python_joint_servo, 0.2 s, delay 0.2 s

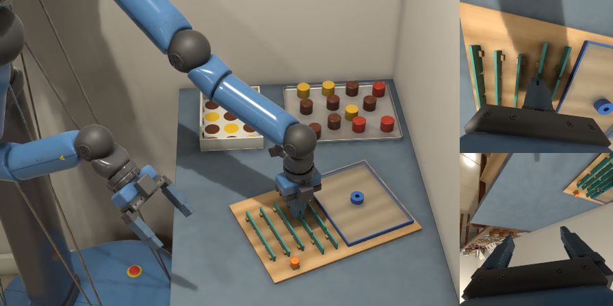R joints 5 -27 145 -12 -70 14, 405 -289 226, 72 -26 -64, 35 94 0, 94. L joints -23 47 28 0 -74 -30, 617 -18 27, 0 0 -100, 80 60 0, 3. Torso joints 728. Base. Camera 798 -1248 1358, -20 71 -68, 97 23 -4
right.servo_j([0.089, -0.473, 2.533, -0.215, -1.214, 0.249])
right.gripper.move(0.094)
left.servo_j([-0.409, 0.816, 0.483, 0.002, -1.300, -0.523])
left.gripper.move(0.003)
torso.move(0.728)
base.move(0.000, 0.000, 0.000)

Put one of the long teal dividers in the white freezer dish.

right.servo_j([0.086, -0.474, 2.535, -0.218, -1.214, 0.251])
left.servo_j([-0.396, 0.670, 0.889, -0.003, -1.554, -0.553])
left.gripper.move(0.000)
